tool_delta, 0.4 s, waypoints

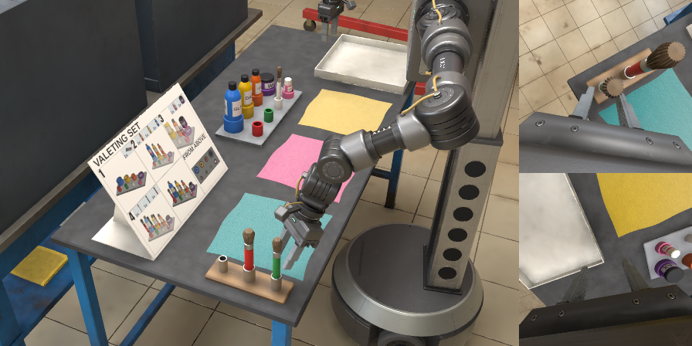R 248 918 2021, 0 100 0, -53 0 -85, 59. L 56 1005 1004, -39 91 -17, -41 0 91, 40. Base. Camera 1110, 0 60 80, 100 0 0

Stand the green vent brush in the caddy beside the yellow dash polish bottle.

R500500500 L513501513500500500500
